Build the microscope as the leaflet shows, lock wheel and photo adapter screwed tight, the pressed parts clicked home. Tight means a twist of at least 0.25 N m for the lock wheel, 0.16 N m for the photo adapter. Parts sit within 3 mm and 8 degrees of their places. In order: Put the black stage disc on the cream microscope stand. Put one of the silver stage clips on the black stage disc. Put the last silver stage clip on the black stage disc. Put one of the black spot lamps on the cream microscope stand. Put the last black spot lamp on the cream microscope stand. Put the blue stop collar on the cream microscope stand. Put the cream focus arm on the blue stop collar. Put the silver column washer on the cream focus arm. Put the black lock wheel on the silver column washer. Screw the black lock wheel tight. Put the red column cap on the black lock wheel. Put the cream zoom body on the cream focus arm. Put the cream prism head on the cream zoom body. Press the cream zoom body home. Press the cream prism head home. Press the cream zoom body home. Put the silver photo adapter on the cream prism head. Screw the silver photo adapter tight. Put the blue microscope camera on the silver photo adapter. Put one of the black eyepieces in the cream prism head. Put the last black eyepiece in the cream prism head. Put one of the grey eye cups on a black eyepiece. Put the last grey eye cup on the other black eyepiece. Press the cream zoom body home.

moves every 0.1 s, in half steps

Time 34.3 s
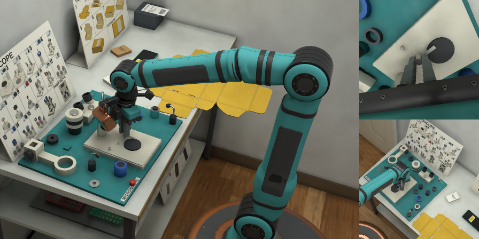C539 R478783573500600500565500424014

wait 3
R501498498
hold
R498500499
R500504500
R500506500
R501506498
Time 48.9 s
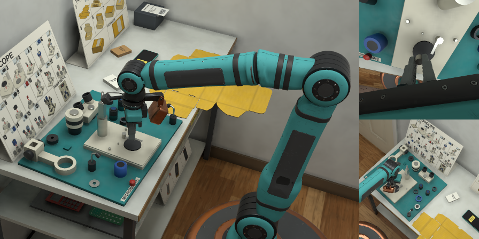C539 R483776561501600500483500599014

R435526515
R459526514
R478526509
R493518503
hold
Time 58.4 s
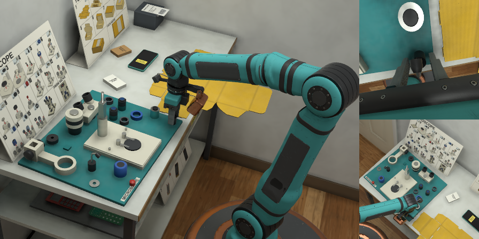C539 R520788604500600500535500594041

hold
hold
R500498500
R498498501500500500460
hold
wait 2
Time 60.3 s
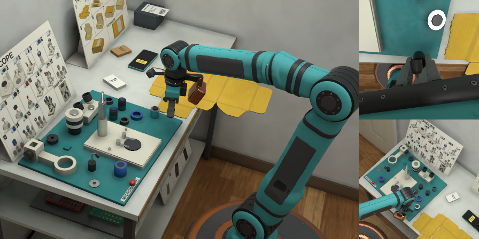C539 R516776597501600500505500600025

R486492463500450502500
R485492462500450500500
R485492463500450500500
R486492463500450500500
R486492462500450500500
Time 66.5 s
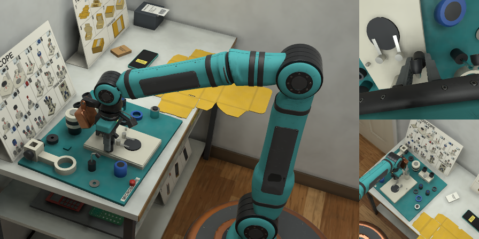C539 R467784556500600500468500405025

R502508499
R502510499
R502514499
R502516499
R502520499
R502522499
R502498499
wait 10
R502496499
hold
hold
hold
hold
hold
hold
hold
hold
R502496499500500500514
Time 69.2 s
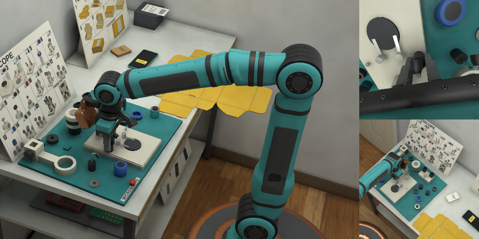C539 R467784556500600500468500405025

R502496499500500500511
hold
hold
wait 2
R502484499
R502470499
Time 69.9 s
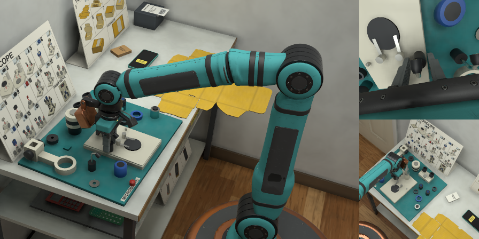C539 R467783556500600500468500405036

R502448499
R500430500
R500408500
R498398494500502500500
R483412468500510500500
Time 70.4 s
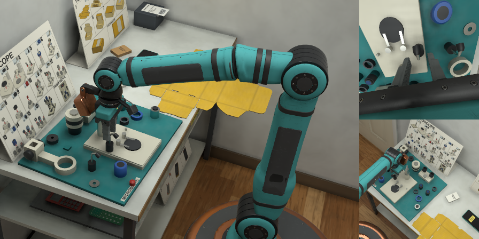C539 R467769556500600500468500405036

R465442440500520500500
R447474417500530500500
R443502408500532500504
R453536422500528500500
R467570443500518500500
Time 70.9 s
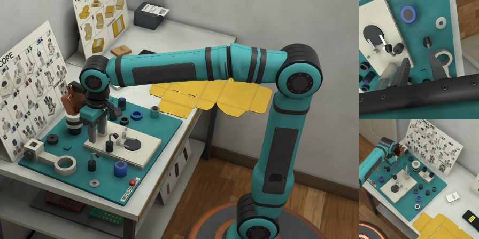C539 R458764542500600500452500412040

R484594467500510500500
R494600485
R500592496498502501500
R502578499
R502560499
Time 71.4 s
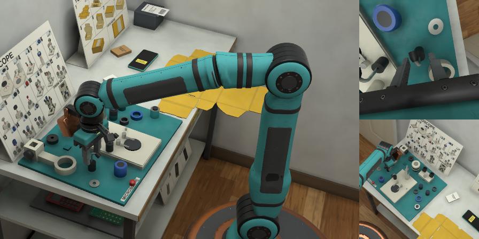C539 R455782538500600500448500415040

R502544499
R503526501
hold
hold
hold
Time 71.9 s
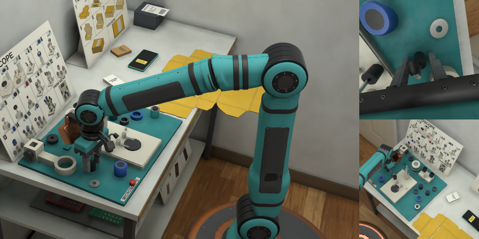C539 R456789538500600500448500415040

hold
R502498499500500500460
hold
hold
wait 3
R501484502
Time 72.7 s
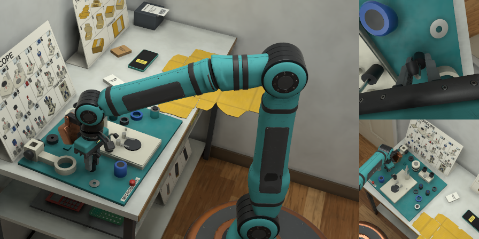C539 R456789537500600500448500415025

R501470502
R501448502
R504432500
R522420498
R548420494
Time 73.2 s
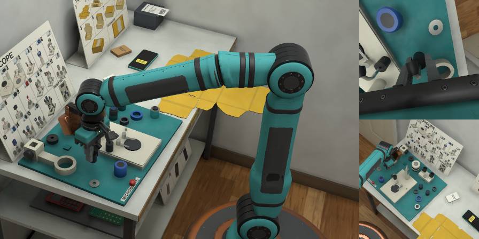C539 R457778537500600500448500415025

R581438490
R603462488
R616482495
R620490504
R615494528
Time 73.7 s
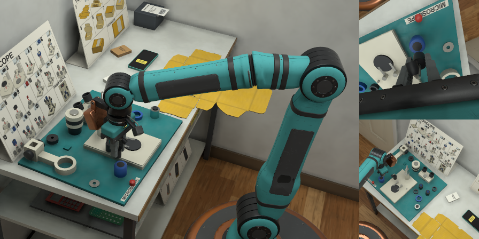C539 R478771537499600500448500415025

R606496550
R590498574
R574498591
R559500604
R549500611
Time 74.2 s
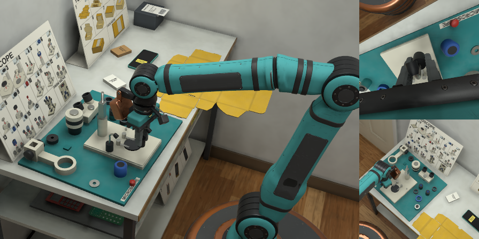C539 R494771553499600499448499415025

R533502616
R515504617
R484508611
R453512599
R427516580
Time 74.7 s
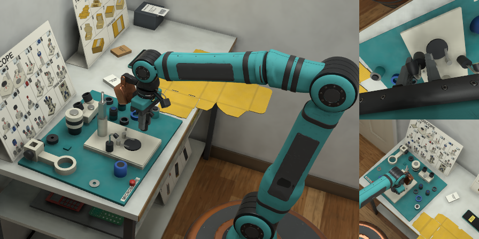C539 R493773574500600499448499415025

R414516562
R419520545
R435524532
R459528521
R480530510
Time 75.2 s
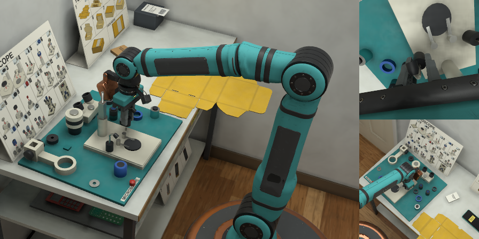C539 R479778583500600500448500415025

hold
R500510500
R502502499
hold
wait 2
R502500499
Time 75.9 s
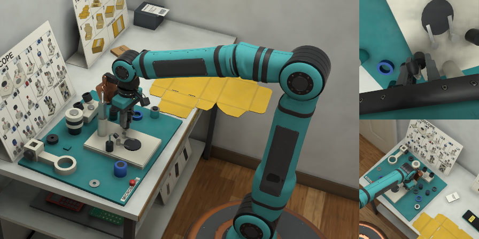C539 R479780583500600500448500415025

R502502499
R502506499
R502508499
R502508499
R502508499
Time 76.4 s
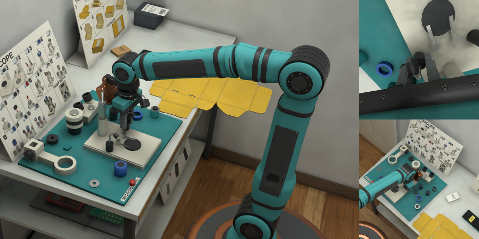C539 R479782583500600500448500415025

R502508499
R502508499
R502508499
R502508499
R502508499
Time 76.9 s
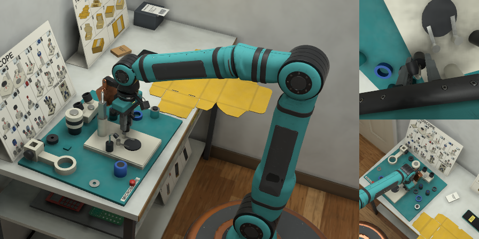C539 R479784583500600500448500415025

R502508499
R502512499
R500514500
R500516500
R500520500
R500522500
R500498500
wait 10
R502496499
hold
R503494498
hold
hold
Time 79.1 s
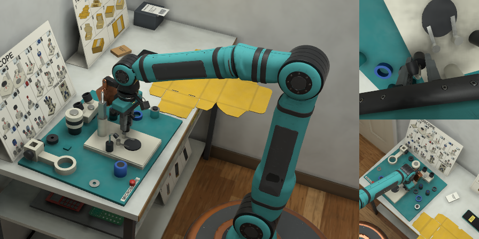C539 R479784583500600500448500415025

hold
hold
hold
hold
R502498499
hold
hold
hold
R502498499500500500514
R502498499500500500511
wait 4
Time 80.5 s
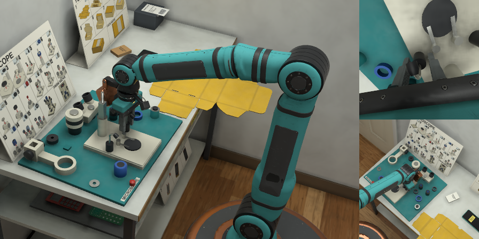C539 R479784583500600500448500415036

R502484499
R503468498
R503448498
R502432499
R503414501
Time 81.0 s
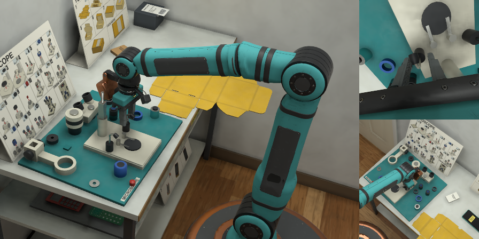C539 R479776583500600500448500415036

R503404505500496500500
R507414524500486500500
R515438545500472500500
R521468564500462500500
R522488572500456500500
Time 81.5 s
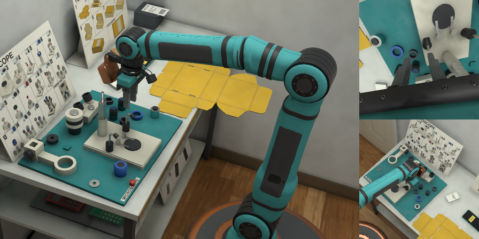C539 R481762590500600500462500408036

R523498575500452500500
R524502574500452500521
R524510572502452499500
R523524565502452500500
R518548550502454500500
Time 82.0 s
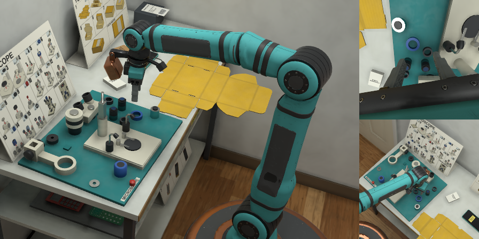C539 R486765604500600500495500400057

R513570533500456500500
R508586518500460500500
R506594508500466500500
R504586502502476500500
R502576498
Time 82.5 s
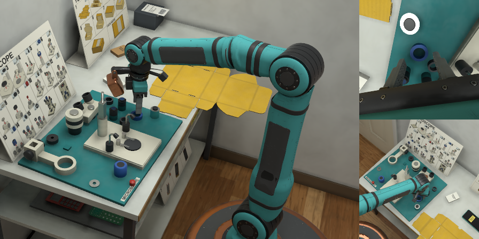C539 R487782608500600500519500402057

R501558496
R500542498
R500524498
hold
hold
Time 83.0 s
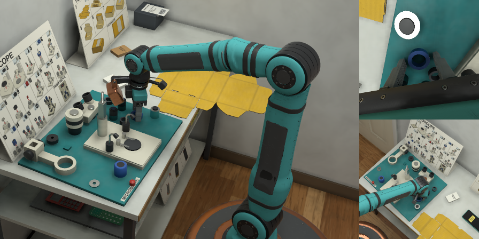C539 R487790608500600500520500402057

hold
R500498500
R500498500500500500460
R500498500500500500460
R500498500500500500460
R500498498500500500490
R500498498500500500490
R500498498500500500490
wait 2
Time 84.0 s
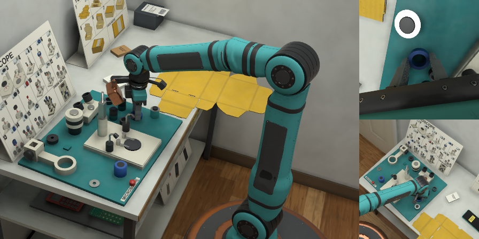C539 R486790608500600500520500402041

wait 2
R502490498
R502478500
R502464500
R500450498
R501436496
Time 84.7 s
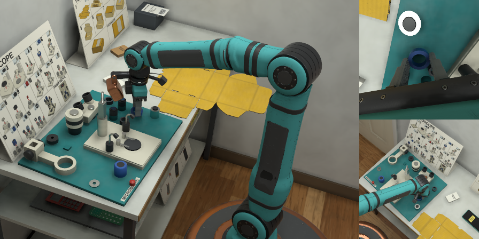C539 R486784608500600500520500402041

R499424496500498500500
R500408492500492500500
R499396487500486500500
R494390482500480500500
R491388479500476500500
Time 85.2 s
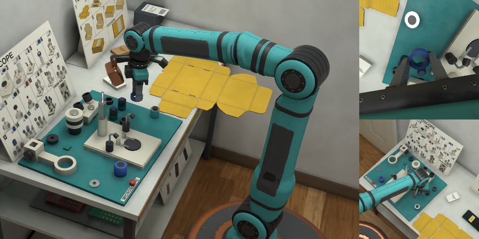C539 R485765606500600500528500404041

R488390476500472500500
R487390473500468500500
R484392469500466500500
R478396463498462499500
R469408457498458499500
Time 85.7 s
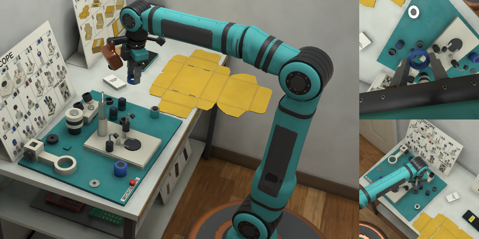C539 R482744600500600500550500413041

R463420451498456499500
R456438445500456500500
R452454439500454500500
R447472435500454500500
R442484433500454500500
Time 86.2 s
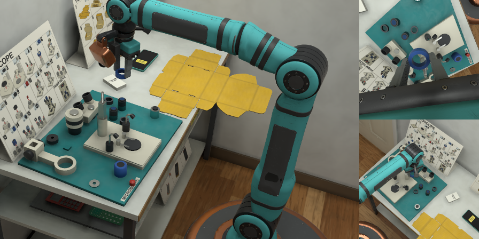C539 R472733589500600500575500434041

R438492432499454501500
R438498432498456501500
R445512438498458501500
R454528446498464501500
R472548465500476500500
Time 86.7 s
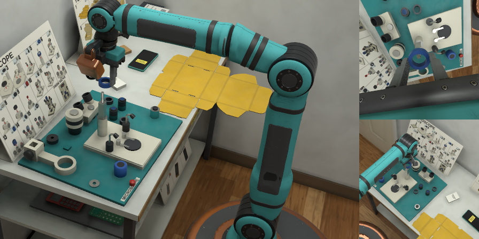C539 R461736577500600500591500458041

R486560480
R497562493
R501554497
R502542499
R502530499
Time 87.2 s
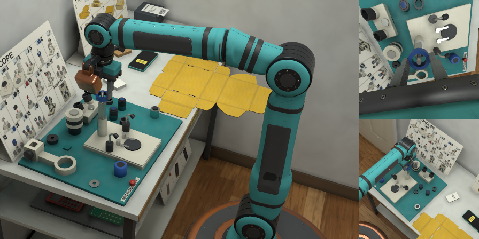C539 R459747575500600500592500461041

R502518499
hold
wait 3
R502498499
R502502499
R502506499
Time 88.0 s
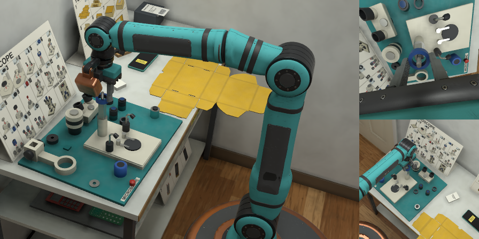C539 R459749575500600500592500461041

R502510499
R502512499
R502512499
R502512499
R502512499
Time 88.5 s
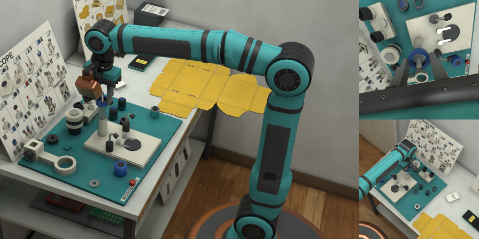C539 R459752575500600500592500461041

R502512499
R503512501
R503512501
R502514499
R502514499
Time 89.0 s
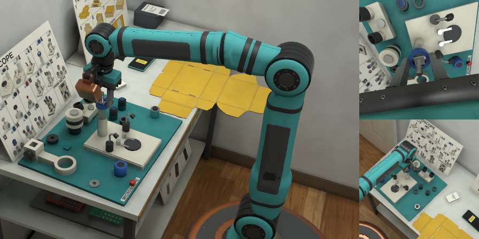C539 R459755576500600500592500461041

R501514497
R502512499
R502512499
R502512499
R502512499
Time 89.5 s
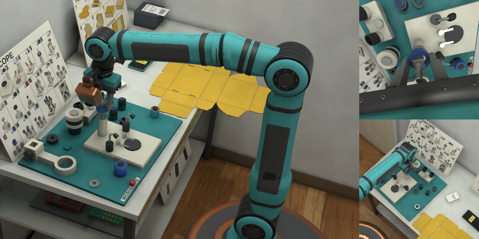C539 R459758575500600500592500461041

R502512499
R502512499
R502514499
R502514499
R502514499
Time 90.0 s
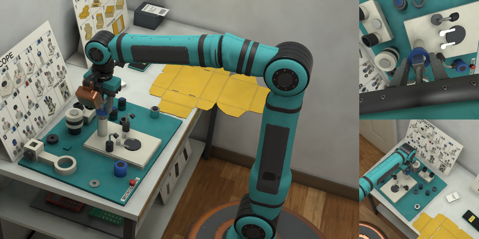C539 R459761575500600500592500461041

R502512499
R502510499
hold
hold
hold
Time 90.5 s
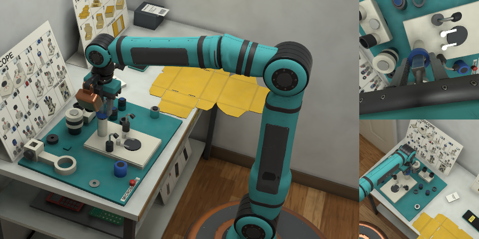C539 R459763575500600500592500461041

hold
R502498499500500500515
hold
hold
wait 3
R501486497
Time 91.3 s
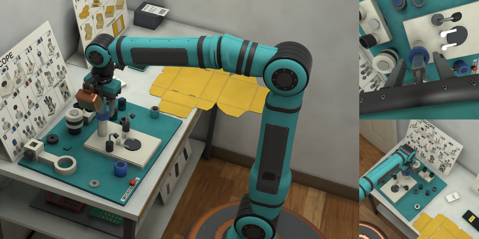C539 R459763575500600500592500461056

R499474494
R492464477
R482464458
R466468436
R451474425
